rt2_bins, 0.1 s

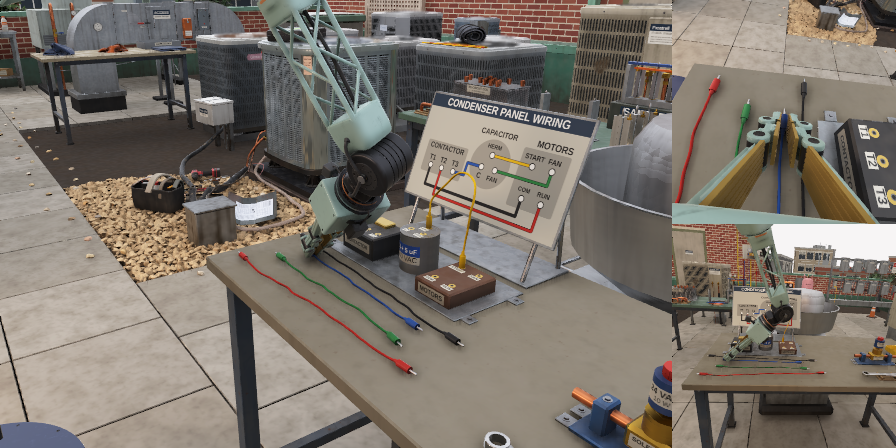R 721 -349 27, 4 71 -70, 100 -5 0, 10. Base. Camera 105 -1343 535, 52 77 -36, 83 -56 -1

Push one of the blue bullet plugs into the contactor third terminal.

0 129 128 135 119 126 133 255 128 128 128
